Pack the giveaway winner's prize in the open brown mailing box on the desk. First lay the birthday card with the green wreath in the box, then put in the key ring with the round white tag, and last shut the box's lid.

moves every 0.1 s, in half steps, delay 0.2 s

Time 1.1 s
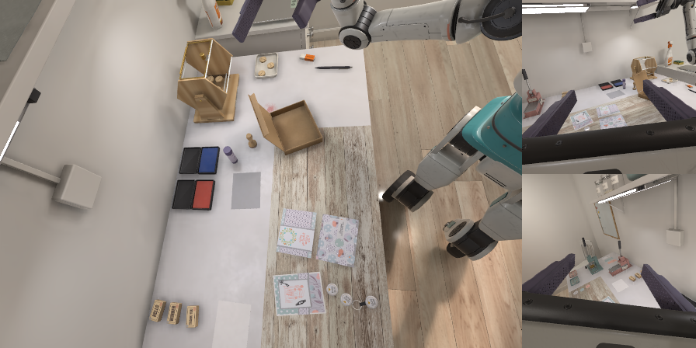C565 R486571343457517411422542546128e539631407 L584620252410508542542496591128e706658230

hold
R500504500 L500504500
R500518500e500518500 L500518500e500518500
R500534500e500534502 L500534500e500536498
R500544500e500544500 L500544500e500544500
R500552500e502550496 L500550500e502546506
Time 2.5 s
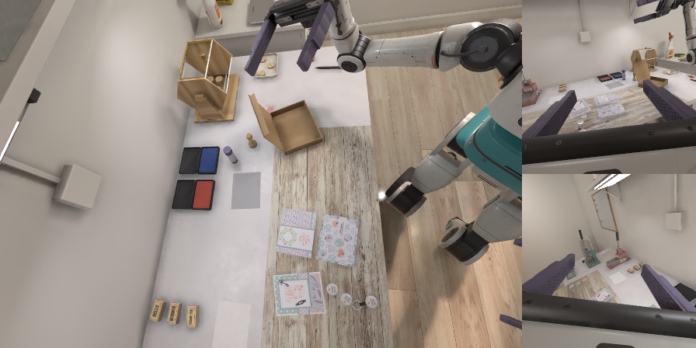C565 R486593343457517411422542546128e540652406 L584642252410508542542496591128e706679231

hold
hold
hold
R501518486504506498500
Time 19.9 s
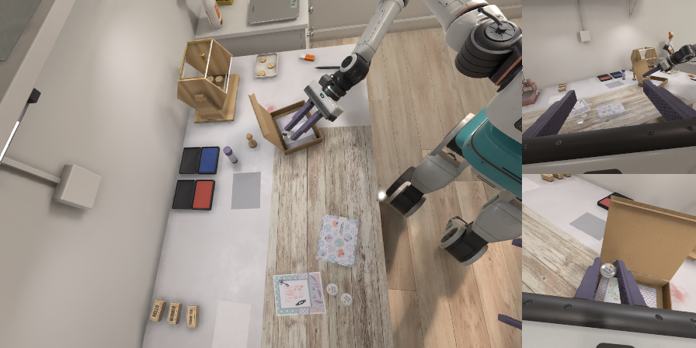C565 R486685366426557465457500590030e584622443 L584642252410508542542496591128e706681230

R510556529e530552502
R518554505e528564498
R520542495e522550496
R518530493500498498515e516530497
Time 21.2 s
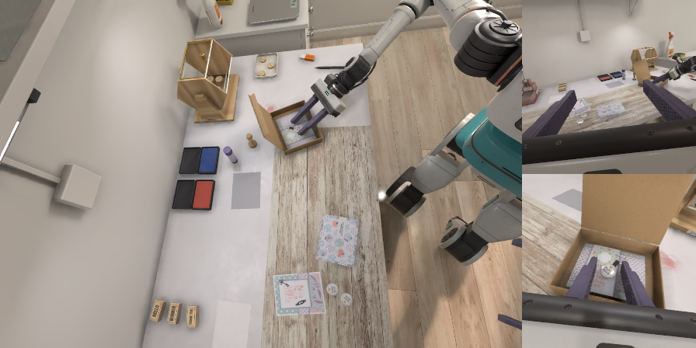C565 R491700378425557467460500592045e598637443 L584643252410508542542496591128e706680230

R488434503500502500500
R468422500500502500475
R454416497e460432499 Le500502500
R448414496502502500488e456438495
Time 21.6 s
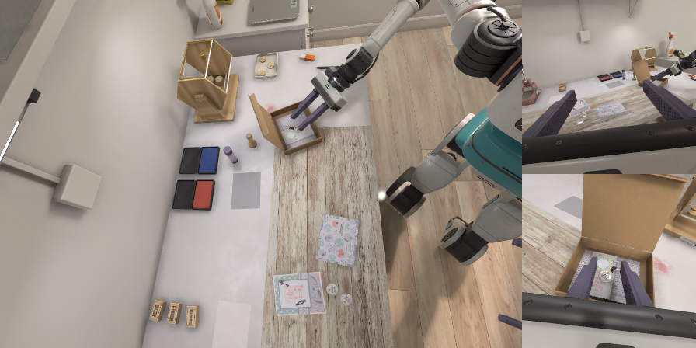C565 R490691379425557468461500592034e598629444 L584642252410508542542496591128e706680230

R445412494e457448491
R443412494500502502493e465458493
R441418492e459474489
R439430489
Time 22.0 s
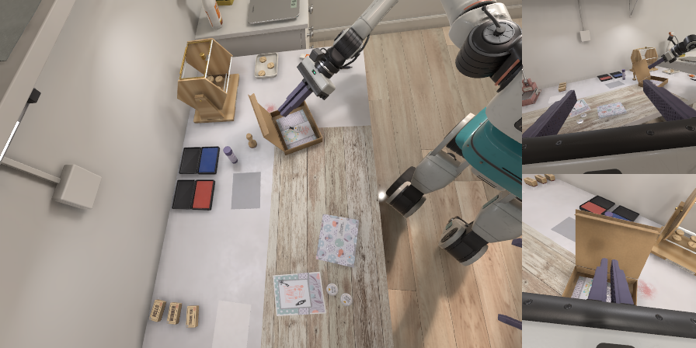C565 R480672378425558469461500592007e589615443 L584642252410508542542496591128e706681230

R437454483
R434478481
R436504481
R445524482
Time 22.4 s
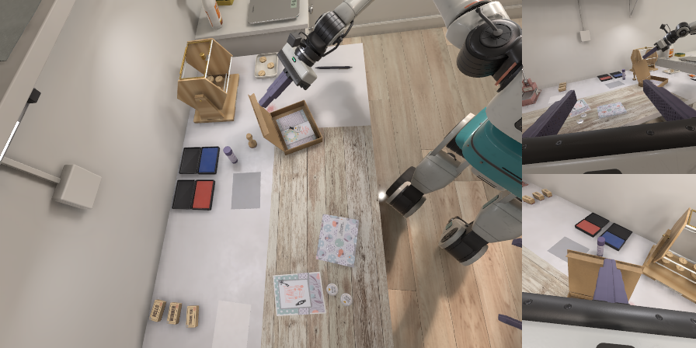C565 R466658375425558469462500592000e577612440 L584642252410508542542496591128e706681230

R465532489
R490530497
R521510506
R543494513
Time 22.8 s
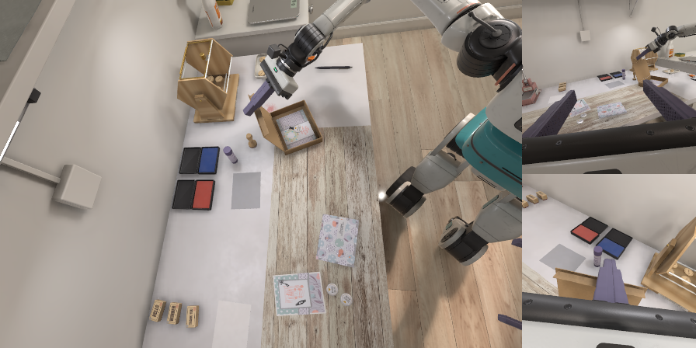C565 R455662371425558469462500592000e566615436 L584643252410508542542496591128e706681230

R553484518
R555488518
R566494521
R576502522e580488518
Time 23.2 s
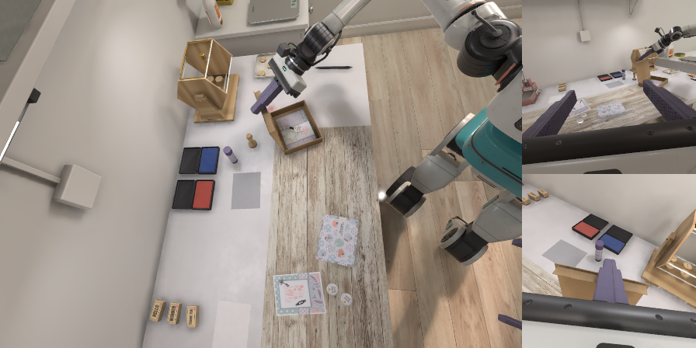C565 R462662374424557469462499593000e573613439 L584642252410508542542496591128e706681230

R578516524e577494512
R574532523
R568546519
R561554517
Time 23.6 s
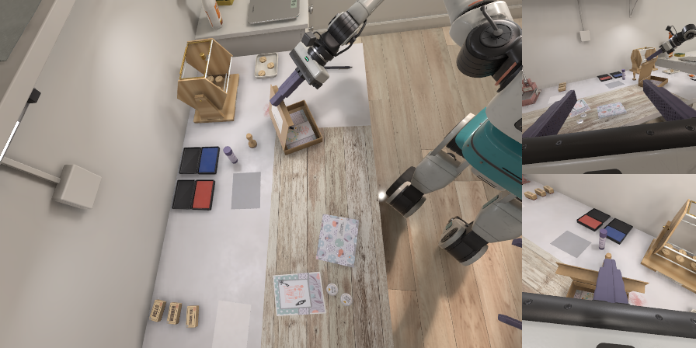C565 R478662379424557469462499593000e590610442 L584642252410508542542496591128e706681230

R555562516
R549564514
R539542511502500496500
R531516508503500492511
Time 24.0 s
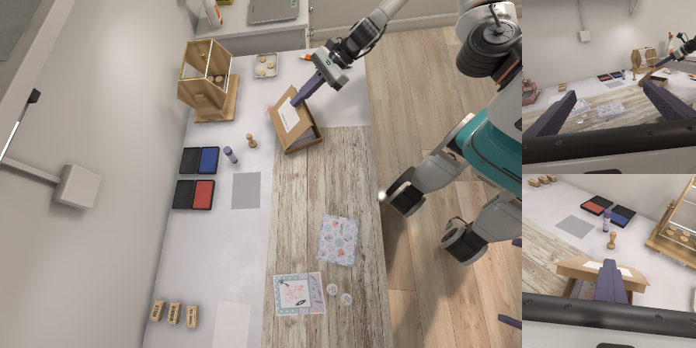C565 R492674383424557469462499593000e604614443 L584642252410508542542496591128e706681230

R526504504509502481500
R526498500514504473518
R524498498516506471500
R522500500516506473512
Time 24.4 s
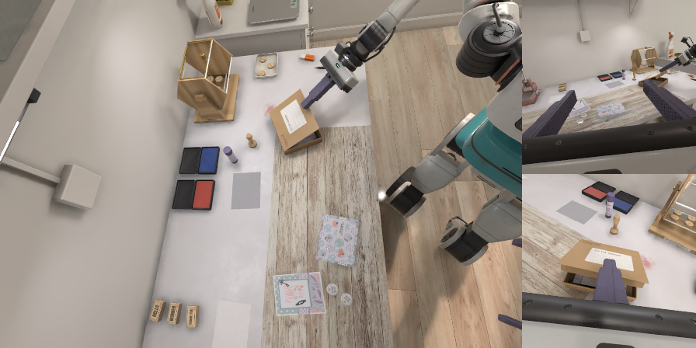C565 R500679385428563471463499593000e608611443 L584642252410508542542496591128e706681230

R518500501512504479500
R512500499511496487500
R506500500526466500500
R500500500545438513500
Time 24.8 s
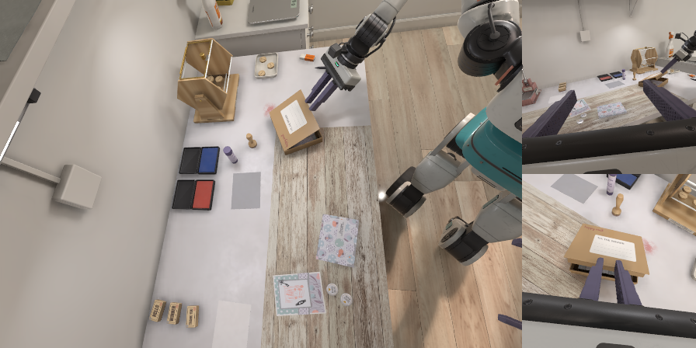C565 R505679385441579482466496594022e600599440 L584642252410508542542496591128e706681230

R500500500553424516500
R500500500555422516500
R500500500555422518500
R500498500553420518500
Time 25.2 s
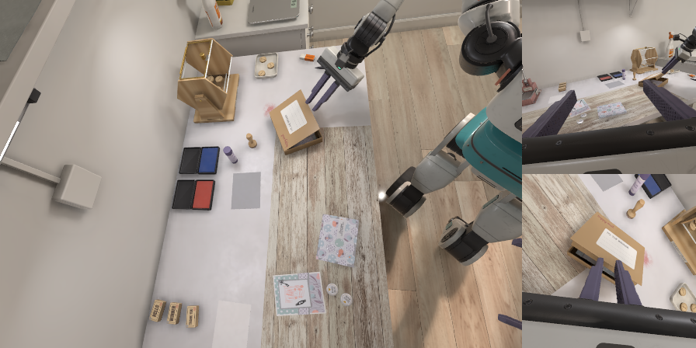C565 R506679384444581483434468568022e597592437 L584642252410508542542496591128e706681230

R500498500553420516500
R500500500551428514500
R500500500533456510500
R500500500
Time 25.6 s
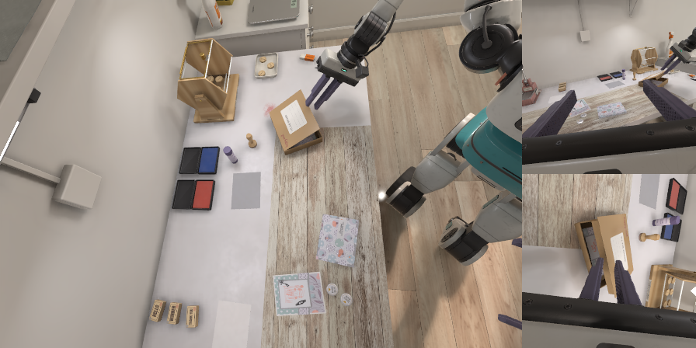C565 R506679384444581483418443501022e594582432 L584642252410508542542496591128e706681230

R500500500500498500500
hold
hold
R490516499
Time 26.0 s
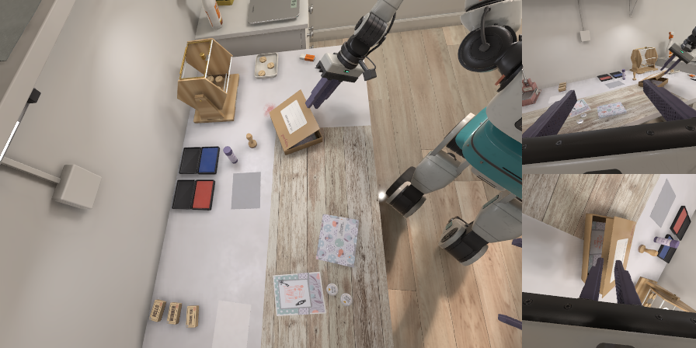C565 R506679384444581483423441477022e593579430 L584642252410508542542496591128e706681230

R482534497
R486542497
R496540498
R502538500
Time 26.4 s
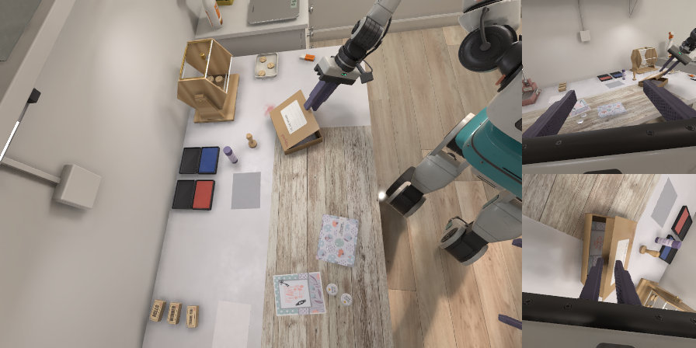C565 R504683384444581483422441477022e590583432 L584642252410508542542496591128e706681230

R502538502
R502534502
R502526500
R500516500
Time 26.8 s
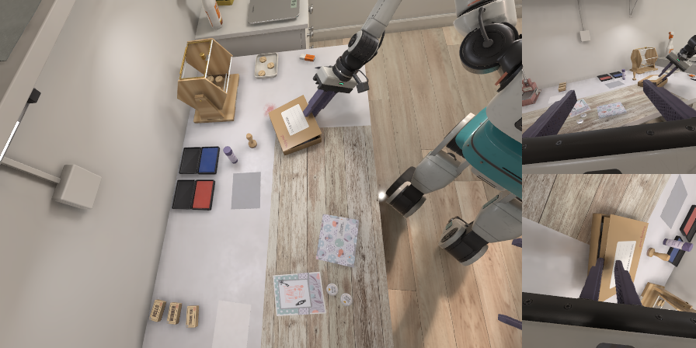C565 R503691384444581483423441477022e586592436 L584642252410508542542496591128e706681230

hold
R500506502500500498496
hold
hold
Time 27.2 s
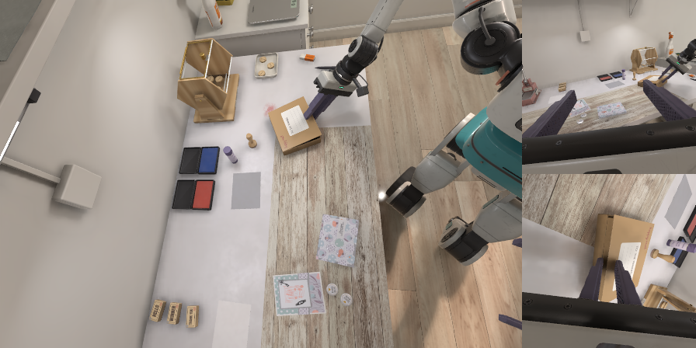C565 R503694384443580483423441477022e585596438 L584642252410508542542496591128e706681230

hold
hold
R502506502502500498496
hold
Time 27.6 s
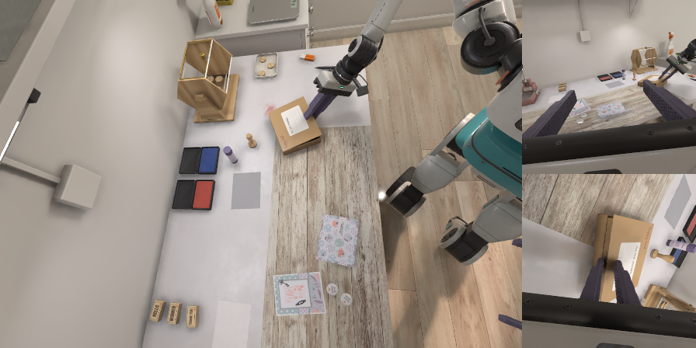C565 R503694384443580483423440477020e585596438 L584642252410508542542496591128e706681230

R500502500500500500496
R500500500
R500500500500500500496
hold
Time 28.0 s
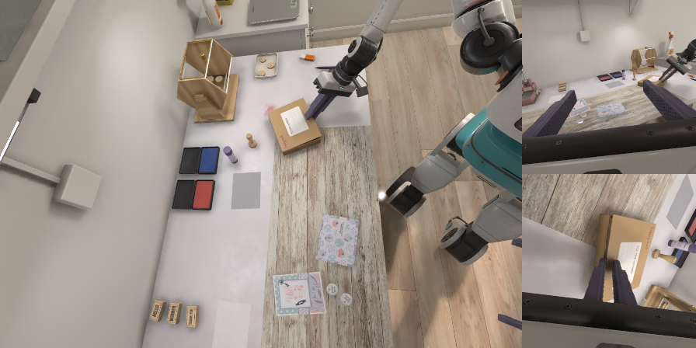C565 R503695384443581483423441477014e585596438 L584642252410508542542496591128e706681230

R500500500500500500497
R500500500500500500512
hold
hold
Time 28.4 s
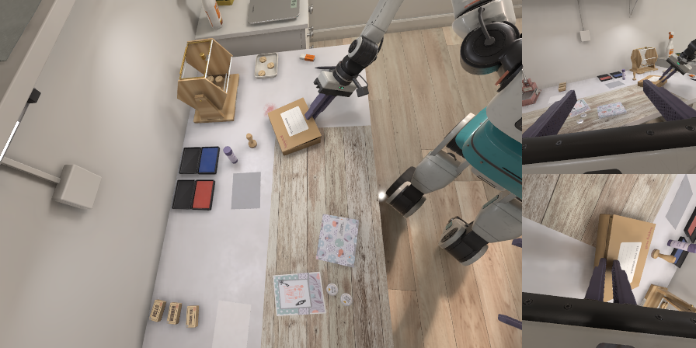C565 R503695384443580483423440477012e585596438 L584642252410508542542496591128e706681230

hold
R502502500
R506508502
R508512501
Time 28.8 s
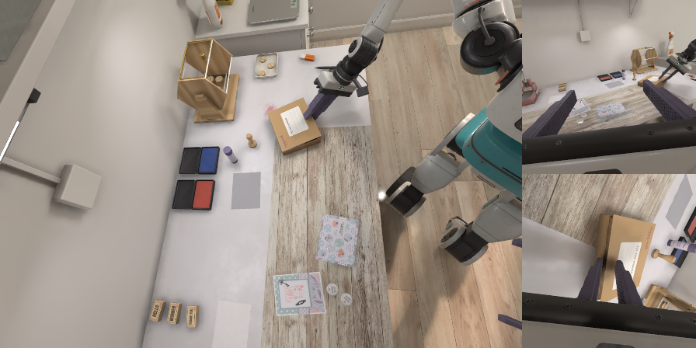C565 R503695384443580483423441477025e585596438 L584642252410508542542496591128e706681230

R504514502
R502512500
R500510500
R500508500
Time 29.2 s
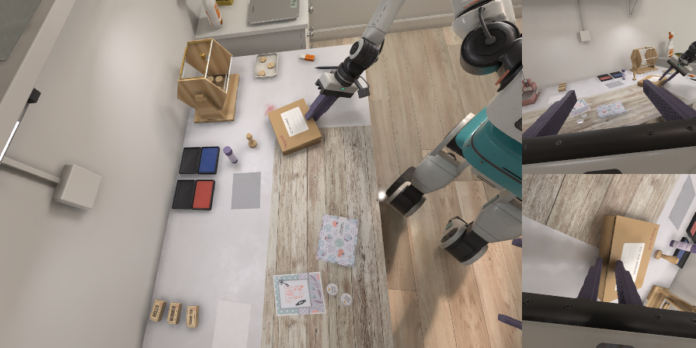C565 R505697384443580483423441477025e586598438 L584642252410508542542496591128e706681230

R500508502
R500508502
hold
hold
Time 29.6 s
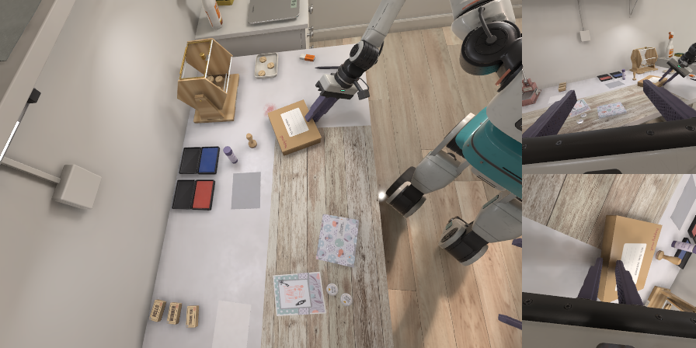C565 R505698384443580483423440477025e585599439 L584642252410508542542496591128e706681230

R508486503500500498504
R514464505500500498531
R516444505
R516438505500500500540
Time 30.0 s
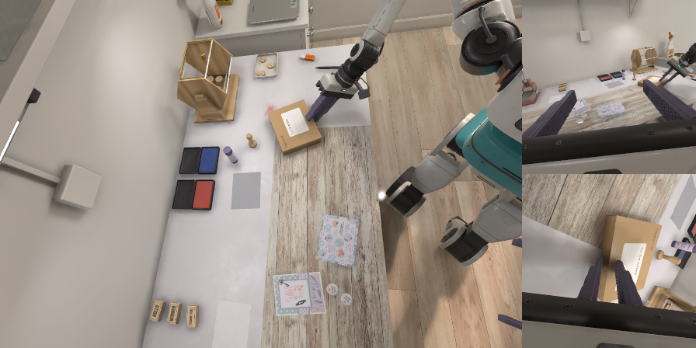C565 R505698385443580483423440477025e587598439 L583643252410508542542496591128e706681230

R512438503500500500540
R510442503500500500540
R508448503500500500540e532448466
R504452504500500500539e555518512
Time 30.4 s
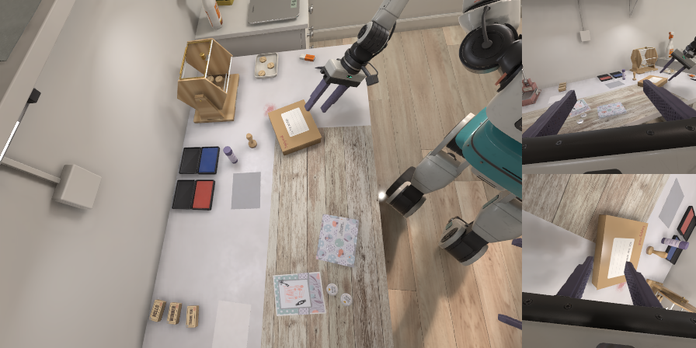C565 R509684386443580483423440477068e594583433 L584642252410508542542496591128e706681230

R502462502e559568542
R506472500e545570539
R504484498e522542522
Re505516508
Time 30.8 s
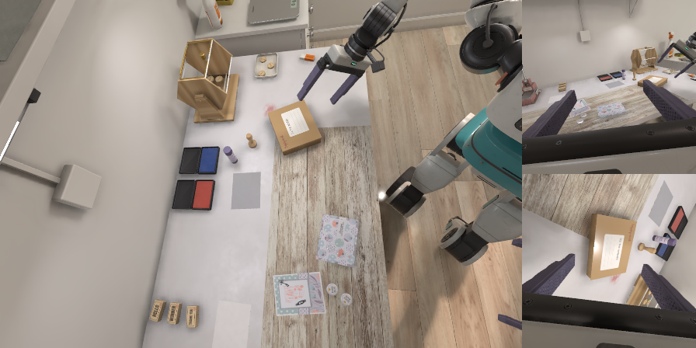C565 R510674386443580483423440477128e604584433 L584642252410508542542496591128e706681230

R500502500
hold
hold
hold
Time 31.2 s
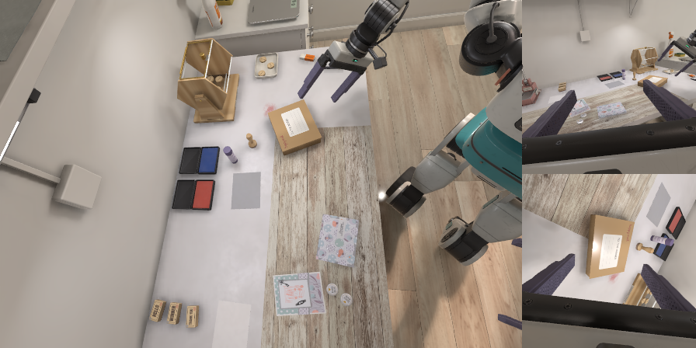C565 R511672386443580483423441477128e607590436 L584643252410508542542496591128e706681230

hold
hold
hold
hold
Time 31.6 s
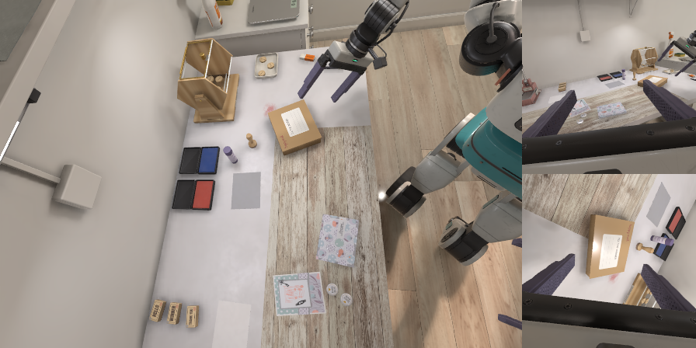C565 R511672386443580483423441477128e607589436 L584642252410508542542496591128e706681230

hold
hold
hold
hold
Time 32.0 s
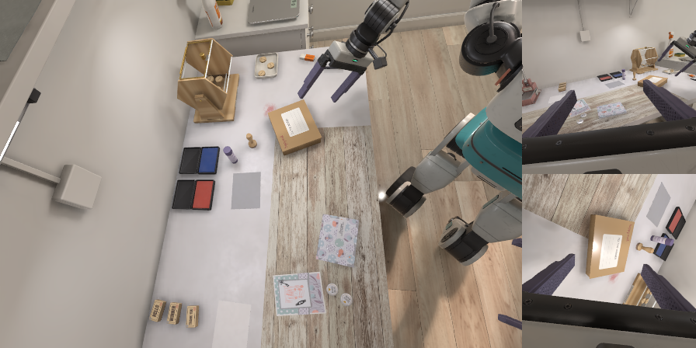C565 R511672386443580483423441477128e607589436 L584642252410508542542496591128e706681230

done
